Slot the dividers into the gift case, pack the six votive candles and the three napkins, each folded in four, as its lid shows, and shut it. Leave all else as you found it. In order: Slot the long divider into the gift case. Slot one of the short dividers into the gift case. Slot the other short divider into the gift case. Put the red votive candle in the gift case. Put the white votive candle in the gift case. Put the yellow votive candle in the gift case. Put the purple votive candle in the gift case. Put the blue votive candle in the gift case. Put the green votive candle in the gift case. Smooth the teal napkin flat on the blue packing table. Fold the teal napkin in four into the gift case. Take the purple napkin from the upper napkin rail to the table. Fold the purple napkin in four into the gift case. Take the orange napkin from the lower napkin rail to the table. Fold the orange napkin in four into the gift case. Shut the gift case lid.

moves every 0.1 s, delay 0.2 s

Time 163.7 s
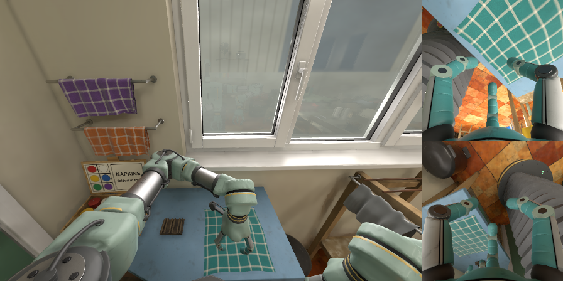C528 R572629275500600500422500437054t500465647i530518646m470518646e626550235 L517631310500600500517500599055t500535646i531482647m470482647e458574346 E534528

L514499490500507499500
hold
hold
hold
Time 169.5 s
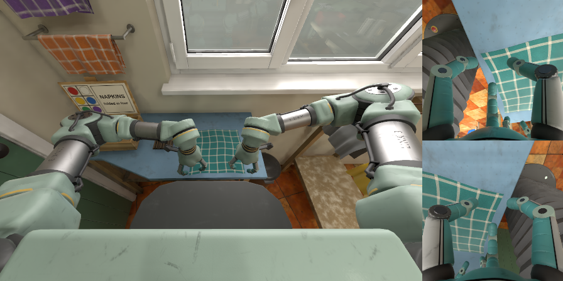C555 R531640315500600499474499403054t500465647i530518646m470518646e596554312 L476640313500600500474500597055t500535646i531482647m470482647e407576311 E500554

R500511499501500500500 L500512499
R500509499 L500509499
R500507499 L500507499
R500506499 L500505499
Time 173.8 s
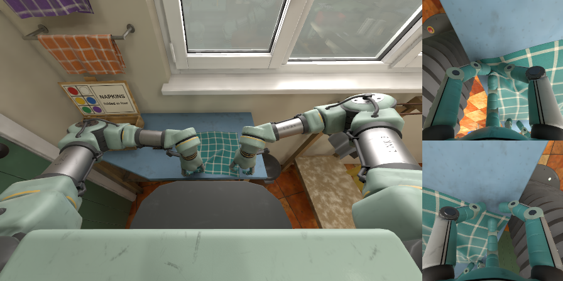C555 R531646315500600500475500403028t500477646i519511646m481511645e595559312 L477647313500600500474500596014t500518644i512493643m488493643e407580310 E500554

Rt500506498i493496497m506497498 Lt500501501i500500501m500500501
Rt500512495i485492493m513493494 Lt500497499i494504498m507504498
Rt500515493i481490490m518490490 Lt500496499i492504497m508505497
Rt500496502i505503503m495503503 Lt500498499i496502498m504502498
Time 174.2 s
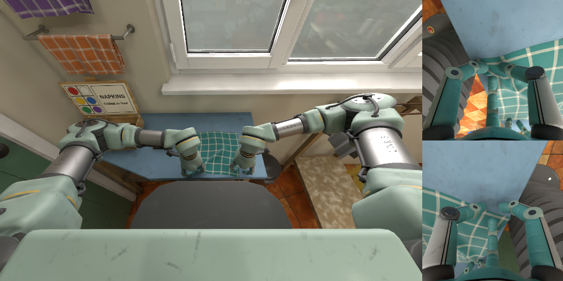C555 R531647315500600500474500403015t500483644i513507643m487508644e595559312 L477646313500600500474500596016t500519645i513493645m487493645e407580310 E500554

Rt500492504i508505505m492504505 Lt500496499i495502498m505503498
Rt500492505i510506506m491505506 Lt500498500i498501500m503501500
Rt500498501i502501501m498501501 Lt500495498i493504497m507504497
Rt500504498i493496497m506497497 Lt500491496i488506493m512506493
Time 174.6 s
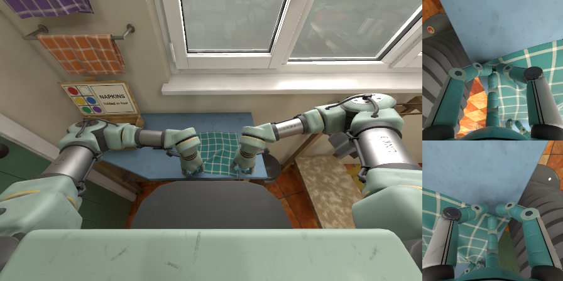C555 R531647315500600500474500403017t500482645i514508645m487508645e595559312 L477647313500600500474500596006t500515644i508495643m492496643e407580310 E500554

Rt500511495i485491492m514492493 Lt500493497i491505495m510505494
Rt500514494i482490490m517490490 Lt500497499i494502497m507502497
Lt500499500i496501499m504501498
Rt500493505i509506506m491506506 Lt500501501i498499500m502500500
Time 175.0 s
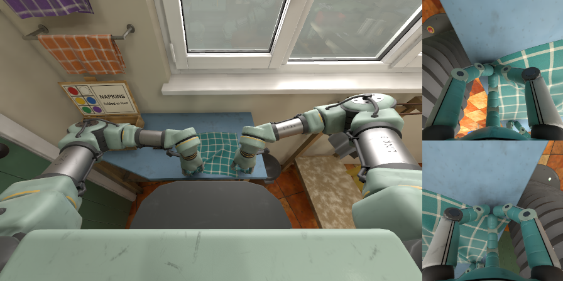C555 R531647315500600500474500403001t500489643i506503641m493503641e595559312 L477647313500600500474500596003t500512643i507497643m493497643e407580310 E500554

Rt500493504i506505505m494505505 Lt500496499i493502497m507503497
Rt500499501i499500501m501501501 Lt500492497i489505494m512506493
Rt500498501i502501501m498502501 Lt500490496i486507492m514507491
Rt500504499i495497498m504498498 Lt500490495i485507491m515508490
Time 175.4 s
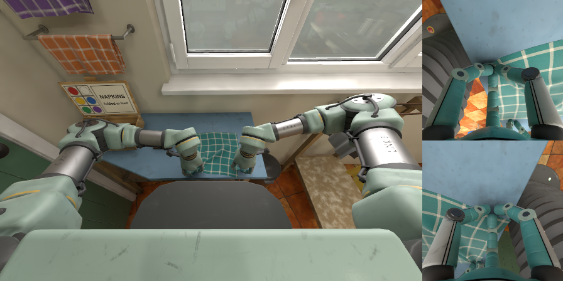C555 R531647315500600500475500403009t500486645i511506645m490505645e595559312 L477647313500600500474500596003t500512644i508497643m492497644e407580310 E500554

Rt500509496i490494494m511494494 Lt500490495i485507491
Rt500513493i484491489m517491489
Ri487493491m514493491
Rt500495503i505504504m494504504 Lm514508491
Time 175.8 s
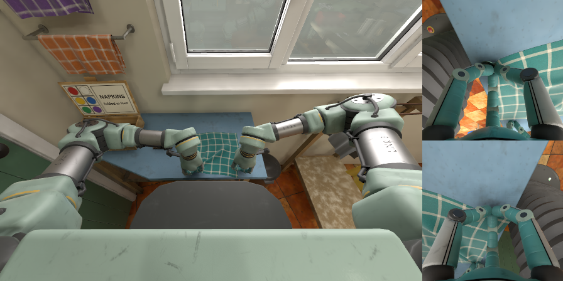C555 R531647315500600500474500403000t500492643i506502643m495503643e595559312 L477646313500600500474500596001t500511644i507497643m493497644e407580310 E500554

Rt500497502i501501502m499501502 Lm515508491
Rt500497503i503503503m497502503 Lm515508490
Rt500500501i498499499m502499499 Lt500490495i484507490
Rt500507497i490495495m509495495
Rt500512493i483491489m516491489
Rt500510495i487493492m513493492 Lt500489494
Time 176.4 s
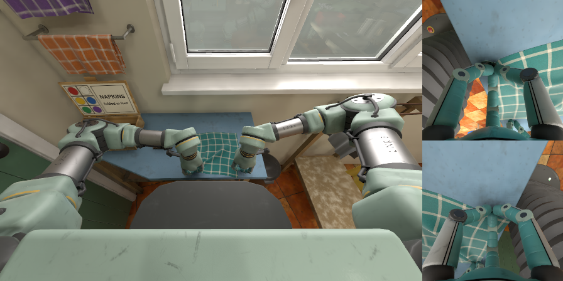C555 R531646315500600500474500403002t500490646i507504645m493504645e595559312 L477646313500600500474500596001t500511644i507498644m493497644e407580310 E500554

Rt500507496i489494493m511495493
Rt500500503i500500503m500501503
Rt500501502
Rt500502502i498499502m502500502
Rt500505500i495498500m505498500
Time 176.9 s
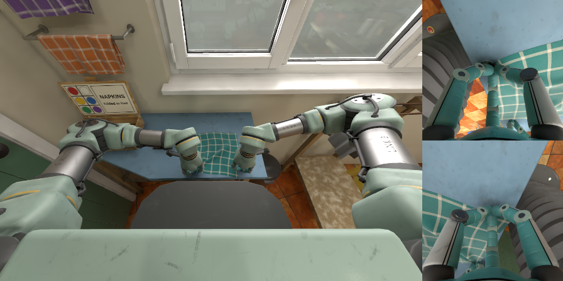C555 R531646315500600500475500403000t500491647i506503647m493504647e595559312 L477646313500600500474500596001t500511644i507498644m493497644e407580310 E500554

Rt500506499i494497499m506497499
Rt500508499i494497499m507497499
Rt500507497i493496496m507496496
Rt500514493i484491490m516491490
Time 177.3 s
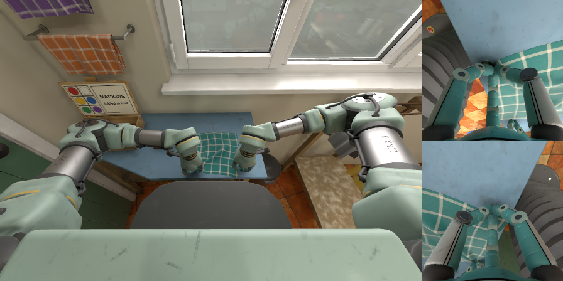C555 R531646316500600500475500403000t500492649i506503649m494503649e595559312 L477647313500600500474500596001t500511644i507498644m493497644e407580310 E500554

Rt500520488i476486483m523487483
Rt500522487i474485481m525486481
hold
Rm525486482
Rt500502498i498499498m502499498
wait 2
Rt500522488i474485482m526486482
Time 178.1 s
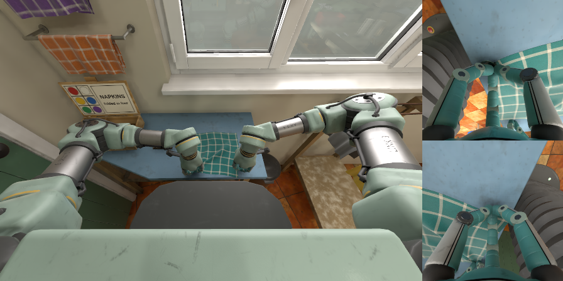C555 R531646316500600500475500403000t500492648i506503648m493504648e595559312 L477646313500600500474500596001t500511644i507498644m493497644e407580310 E500554

hold
hold
R500500499t500518489i477487484m522487484
R500498499t500511494i486492491m514492491
R500494499t500497498i501501497m499501497e499495501
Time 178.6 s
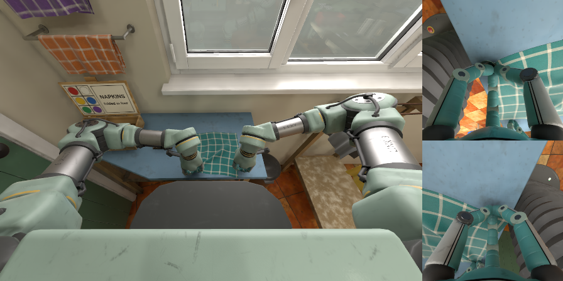C555 R531646316500600500475500403000t500494648i505503648m494503648e595559312 L477646313500600500474500596001t500511644i507498644m493497644e407580310 E500554

R499491499t500499498i501501498m500501498e499492502
R498489498500499500500t500492499i508504499m493504499
R497490497500498500500t500497500i503502500m497502500
R495493495500497500500t500492500i508505500m492505500
R493496495500497500500t500497500i503502500m497502500
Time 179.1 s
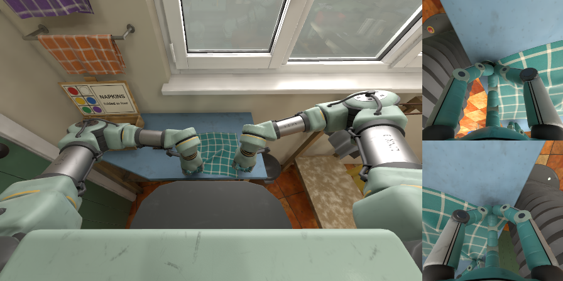C555 R531644315500600500475500403006t500488647i509505647m491505646e595556312 L477646313500600500474500596001t500511644i507498644m493497644e407580310 E500554

R492498494500496500500t500493500i507504500m493504500
R491499493500496500500t500497500i503502500m497502500
R491500493500495500500t500493500i506504500m494504500
R491500493500496500500t500497500i503502500m497502500
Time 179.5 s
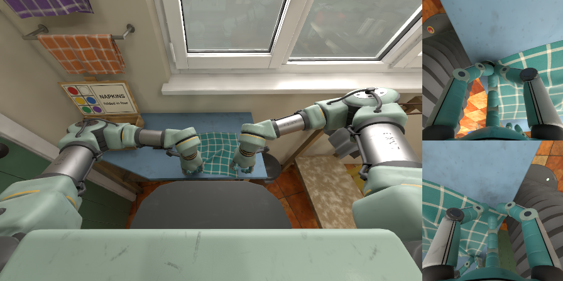C555 R529642314500600500478500403017t500483647i514508647m486508646e593556313 L477646313500600500474500596001t500511644i507498644m493497644e407580310 E500554

R491500493500496500500t500494500i506503500m494503500
R491499493500496500500t500497500i504502500m497502500
R491499493500495500500t500494500i506503500m494503500
R491499493500495500500t500496500i503502500m497502500
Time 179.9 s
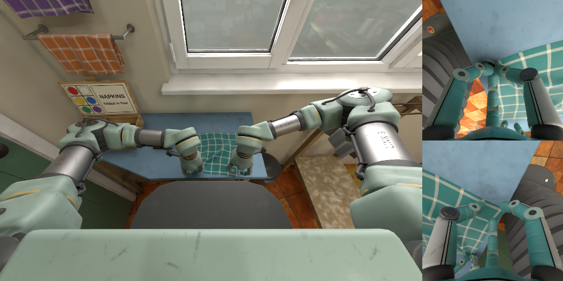C555 R526643312500600500482500402030t500477647i520512647m480512646e591556314 L477646313500600500474500596001t500511644i507498644m493497644e407580310 E500554

R491500493500495500500t500495500i504502500m495502500
R492500493500496500500
R494502495500497500500m498501500
R496504496
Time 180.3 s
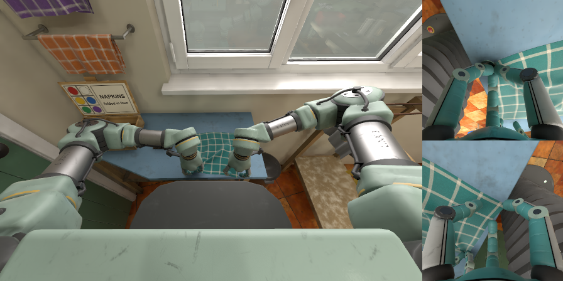C555 R523643310500600500488500401043t500470647i525515647m475515646e587557316 L477646313500600500474500596001t500511644i507498644m493497644e407580310 E500554

R497506498
R498507498
R499506499
R500505498
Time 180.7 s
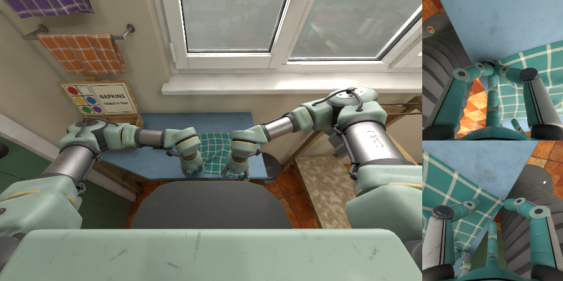C555 R522644309500600500490500401045t500469647i526515647m473515646e586558316 L477646313500600500474500596001t500511644i507498644m493497644e407580310 E500554

hold
hold
hold
R500498499
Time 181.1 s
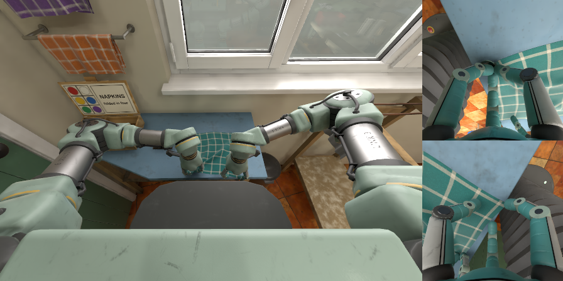C555 R522646309500600500490500401045t500469647i526515647m473515646e586559316 L477646313500600500474500596001t500511644i507498644m493497644e407580310 E500554

R500496500
R499494503
R498493507
R497495509
R497498510
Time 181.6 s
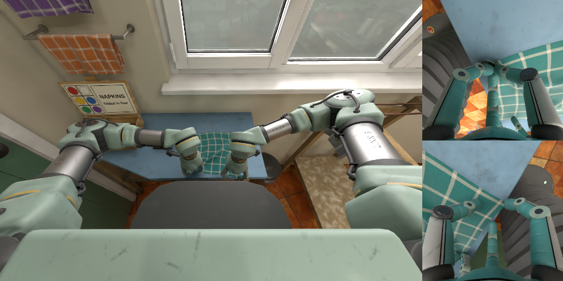C555 R522645310500600500490500401045t500469647i526515647m473515646e586558316 L477646313500600500474500596001t500511644i507498644m493497644e407580310 E500554

R498501507
R499503504
R499504501
R500504500
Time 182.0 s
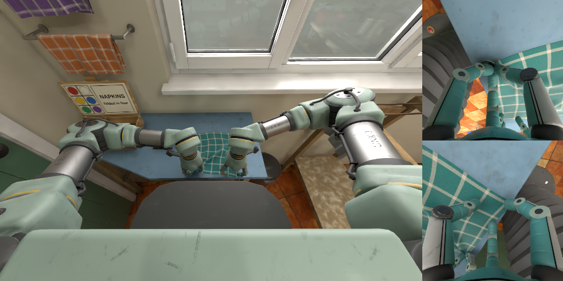C555 R521645313500600500490500401045t500469647i526515647m473515646e585558317 L477646313500600500474500596001t500511644i507498644m493497644e407580310 E500554

hold
hold
hold
R499500498t500503499i497498499m503498499
Rt500509497i490494496m510494496
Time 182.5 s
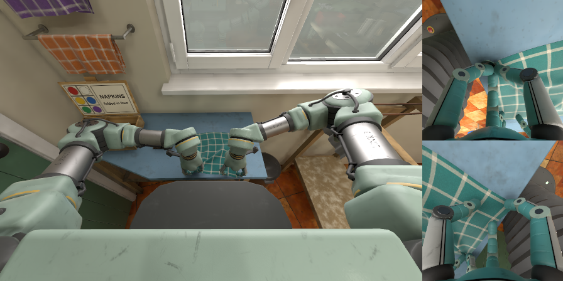C555 R521646313500600500490500400045t500469647i526515646m473515646e585559317 L477646313500600500474500596001t500511644i507498644m493497644e407580310 E500554

R498500498t500514495i483490493m517490493
R497500498t500515495i482490492m518490492
Rt500511496i486492494m513493494
R497499499t500493504i508505506m492505506
R497498499t500492505i509505507m491505507
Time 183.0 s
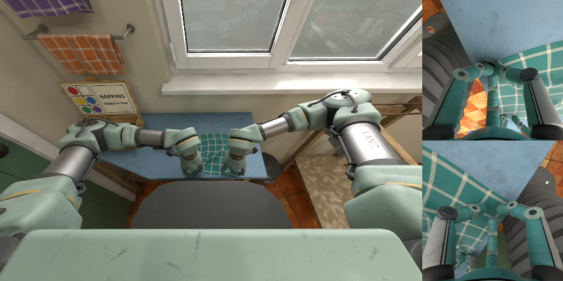C555 R520646313500600500490500401013t500483642i511506640m488506640e584559317 L477646313500600500474500596001t500511644i507498644m493497644e407580310 E500554

R497498499t500494505i510506507m491505507
R497499498t500500501i499500500m501500500
R497499498t500507497i490494495m510494495
R497500498t500513494i482490491m517490491
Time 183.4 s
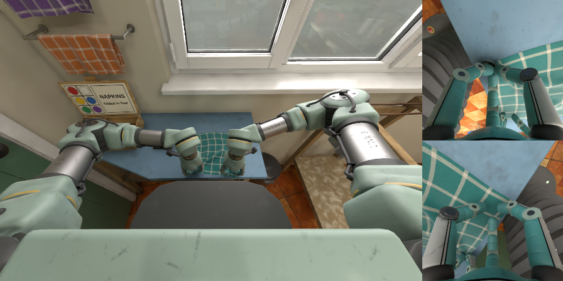C555 R519646313500600500490500401023t500480646i516509646m484509646e583559317 L477646313500600500474500596001t500511644i507498644m493497644e407580310 E500554

R497499499t500513494i484491491m516491491
R497499499m510494494
R497499499t500495505i507506506m493505506
R497499498t500492504i507505505m493506505
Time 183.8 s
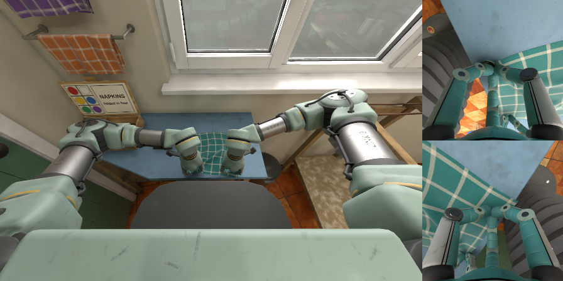C555 R519646312500600500490500400000t500490641i505502640m494502640e583560317 L477646313500600500474500596001t500511644i507498644m493497644e407580310 E500554

R497499498t500498502i500501502m500502502
R497499498t500499502i503502502m497502502
R497499499t500504499i495497498m505497498
R497499499t500509496i488493493m512493493
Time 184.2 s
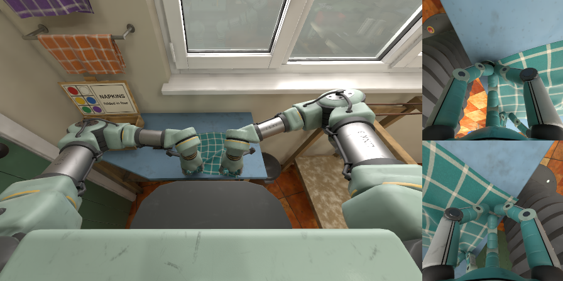C555 R518646312500600500490500401010t500485645i510506645m489506645e582560318 L477646313500600500474500596001t500511644i507498644m493497644e407580310 E500554

R497499499t500513493i483490489m518490489
R497499498m514492491
R497499498t500496503i503503504m496503504
R497499498t500498503i502502504m498502504
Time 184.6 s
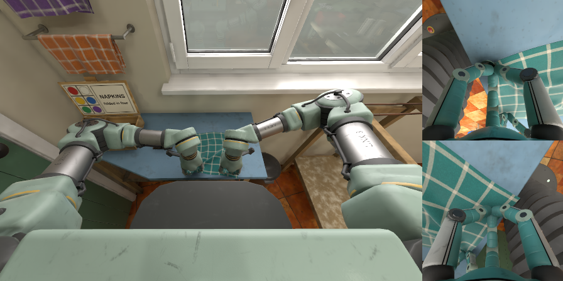C555 R517646312500600500490500401000t500491643i506502643m494502642e581560318 L477646313500600500474500596001t500511644i507498644m493497644e407580310 E500554

Rt500499503i500502503m499502503
R498499499t500502501i498500501m502500501
Rt500503501i497499501m503499501
Rt500504500i496499500m504498500
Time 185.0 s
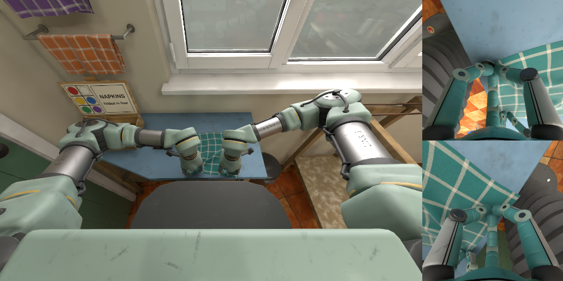C555 R516646312500600500490500401002t500490646i507503646m492504646e580560318 L477646313500600500474500596001t500511644i507498644m493497644e407580310 E500554

R500500499t500505500i495498500m504498500
Rt500506499i494498499m506497499
Rt500507499i494497499m506497499
Rt500508499
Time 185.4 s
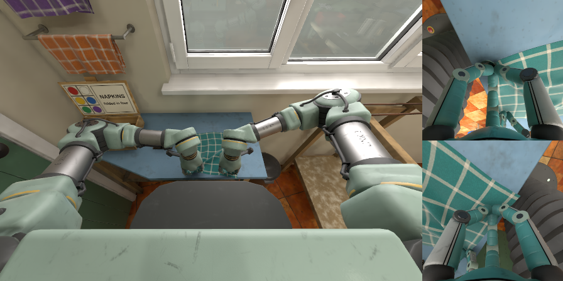C555 R516646312500600500490500401000t500492647i506503648m494503647e580560319 L477646313500600500474500596001t500511644i507498644m493497644e407580310 E500554

Rt500510495i488494493m511494493
Rt500517491i480489487m520489487
Rt500521487i473485481m526485481
hold
hold
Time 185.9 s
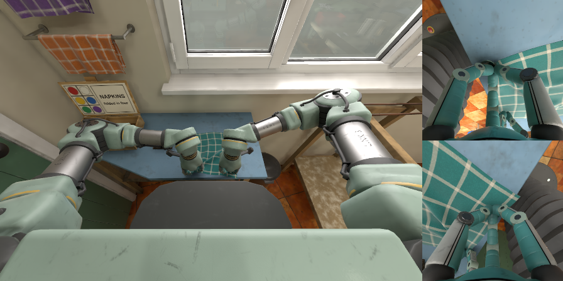C555 R516645312500600500490500401000t500494648i505503649m495503648e580560319 L477646313500600500474500596001t500511644i507498644m493497644e407580310 E500554

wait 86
R501500499i475486481
R502497500t500516490i480489485m519489486
R504494500500499500500t500502496i495498494m504497494e503493500
R506490501t500501498i499500498m501499498e505488500
R507490501500497500500t500493499i507504499m493504499e506487500
R507492501500496500500t500498499i502502499m498501499e507491499
R507495501500495500500t500491499i508505499m492505499
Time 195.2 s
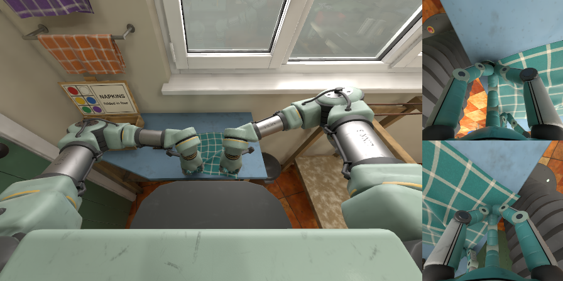C555 R517644312500600500491500400000t500492647i507504648m493504647e581557318 L477646313500600500474500596001t500511644i507498644m493497644e407580310 E500554

R507497501500494500500t500497500i503502500m497502500
R507498502500494500500t500490500i509505500m491505500
R507499502500493500500t500496500i504502500m496502500
R506499502500494500500t500492500i508505500m492505500
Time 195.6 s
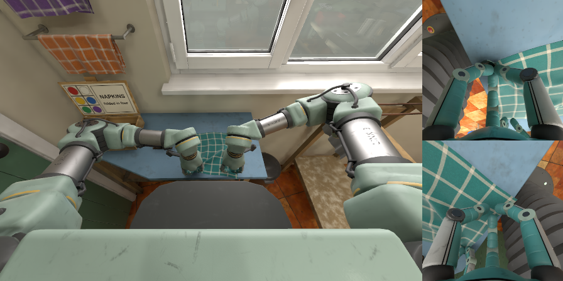C555 R519643313500600500496500400014t500485647i513507647m487507646e583555318 L477646313500600500474500596001t500511644i507498644m493497644e407580310 E500554

R507499502501494500500t500497500i503502500m496502500
R507499502501494500500t500493500i506504500m493504500
R507498501500494500500t500496500i503502500m497502500
R507499501500493500500t500494500i506503500m494503500
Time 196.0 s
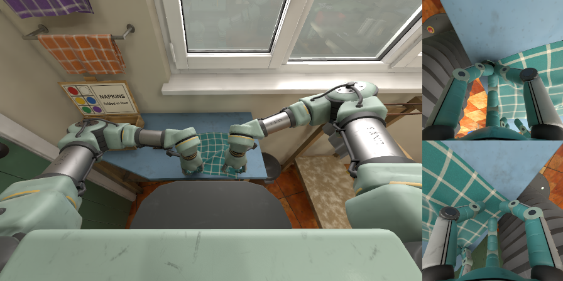C555 R521643314500600500503500400029t500477647i520511647m480511646e585554317 L477646313500600500474500596001t500511644i507498644m493497644e407580310 E500554

R507499501500494500500i504502500m497502500
R506499502500494500500t500494500i506503500m495503500
R506499502500494500500t500496500i504502500
R506499502500494500500t500495500i505503500m495503500
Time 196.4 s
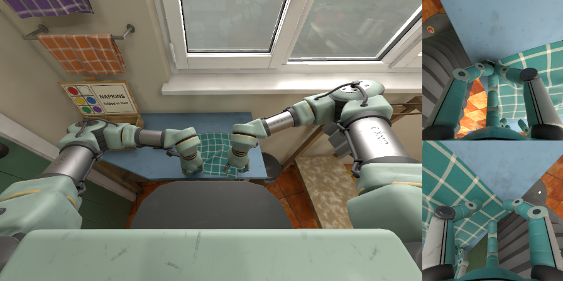C555 R523643315500600500509500400041t500471647i524514647m475514646e586553317 L477646313500600500474500596001t500511644i507498644m493497644e407580310 E500554

R507499501500493500500
R507499501500493500500t500495500i505503500m495503500
R507498501500494500500
R507498501500494500500t500495500i505503500m495503500
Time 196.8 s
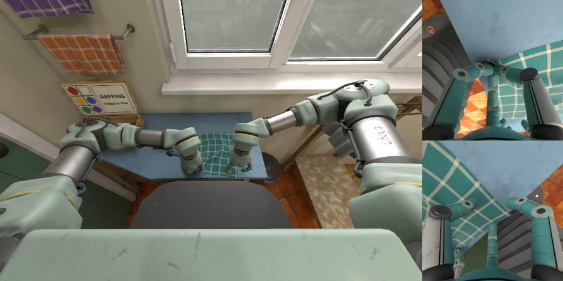C555 R525643315500600500516500401054t500465647i530517647m470517646e588552316 L477646313500600500474500596001t500511644i507498644m493497644e407580310 E500554

R507499502500494500500i503502500
R506499502500494500500t500495500i505503500m495503500
R506499502500494500500i503502500
R506499501500494500500t500494500i505503500m495503500
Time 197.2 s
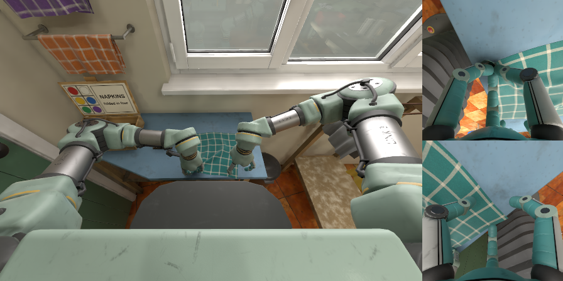C555 R527642316500600500522500402064t500460647i535520647m465520646e589551316 L477646313500600500474500596001t500511644i507498644m493497644e407580310 E500554

R507499501500494500500t500496500i503502500m497502500
R507499501501494500500t500496500i504502500m497502500
R506500501501494500500
R505502501500495500500m498501500
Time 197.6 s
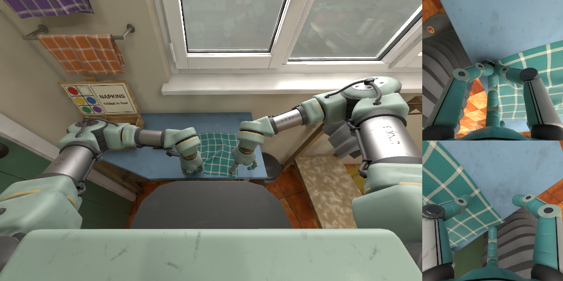C555 R529643317500600500529500404075t500454647i539523647m461523646e591550315 L477646313500600500474500596001t500511644i507498644m493497644e407580310 E500554

R503504500500496500500
R502505500
R501505499
hold
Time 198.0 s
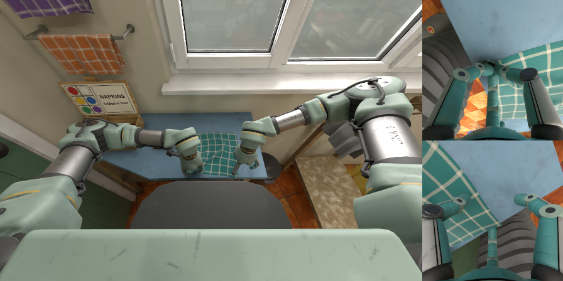C555 R531644317500600500534500406080t500452647i542524647m459524646e592550314 L477646313500600500474500596001t500511644i507498644m493497644e407580310 E500554

hold
hold
hold
R500500499
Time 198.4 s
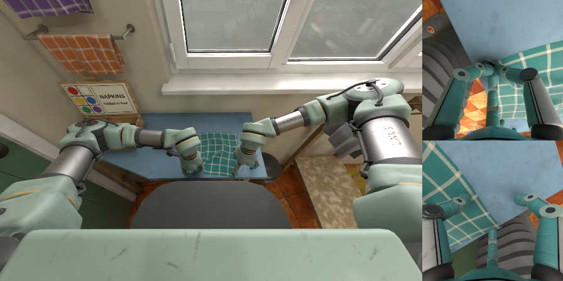C555 R531645318500600500535500406080t500452647i542524647m459524646e592551314 L477646313500600500474500596001t500511644i507498644m493497644e407580310 E500554

R500501499
R500502500
R499503500
hold
R499502499
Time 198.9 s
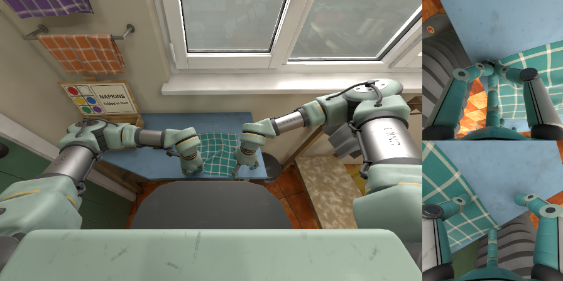C555 R531645318500600500535500406080t500452647i542524647m459524646e592551314 L477646313500600500474500596001t500511644i507498644m493497644e407580310 E500554

hold
R500500499t500501500i499500500m501499500
Rt500505500i494497500m505497500
Rt500508499i489494499m510494499
R499500500t500514498i482490497m517490497
Rt500517497i480488495m520488495
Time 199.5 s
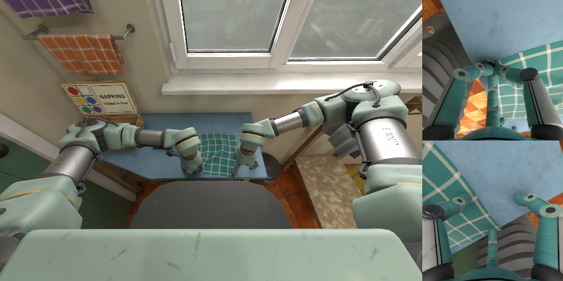C555 R531646318500600500535500406075t500455647i540523647m461523646e592552314 L477646313500600500474500596001t500511644i507498644m493497644e407580310 E500554

Rt500496501i506503501m495503501
R498499499m488507503
hold
Rt500493501i506504501m493504501
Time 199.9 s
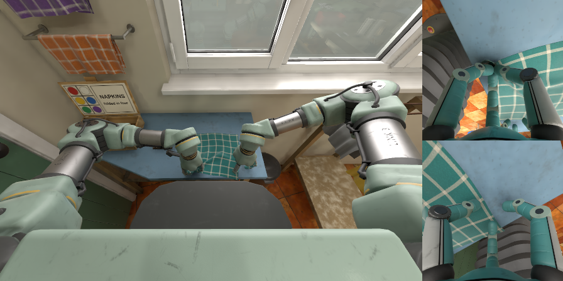C555 R531646318500600500535500406051t500465645i528516645m472516645e592552314 L477646313500600500474500596001t500511644i507498644m493497644e407580310 E500554

Rt500497500i504503500m495503501
Rt500501500i502502501m497502501
Rt500501500i500500501m500501501
R500500499t500505499i493496499m506497499
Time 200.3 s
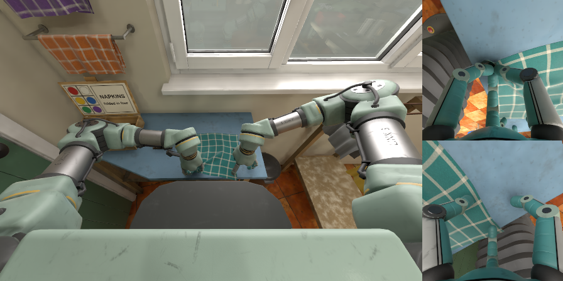C555 R530646318500600500535500406069t500456647i537521646m464520646e591552315 L477646313500600500474500596001t500511644i507498644m493497644e407580310 E500554

Rt500509498i488493497m511494497
Rt500501500i499500500m500500501
R499499499t500499501i503502501m496502501
Rt500498502i504502502m496502502
Rt500500501m497502501
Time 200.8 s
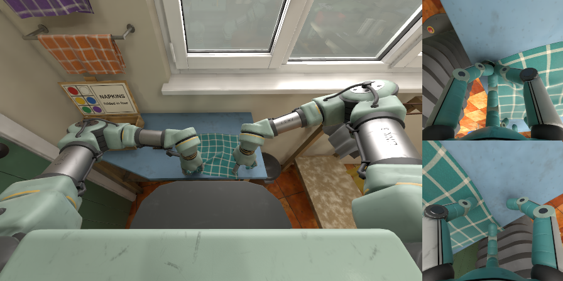C555 R530646318500600500535500406056t500462646i531518646m470517645e591552315 L477646313500600500474500596001t500511644i507498644m493497644e407580310 E500554

R498500499t500503500i499499500m500500501
Rt500507498i492496498m508496498
Rt500513496i484491495m515491495
Rt500512497i484491495m516490495
